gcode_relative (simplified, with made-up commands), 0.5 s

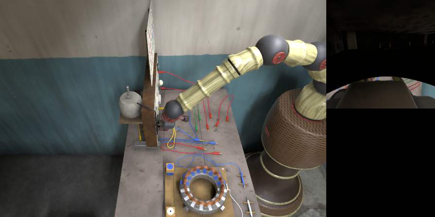R 802 59 84, 20 -41 -89, -1 -91 42, 22. Base. Camera 764 782 984, 3 -68 -73, -100 -1 -3

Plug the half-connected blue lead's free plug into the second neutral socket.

G91 G1 X-51.0 Y-57.3 Z26.6 A5.8 B0.1 C-21.3 S22.4
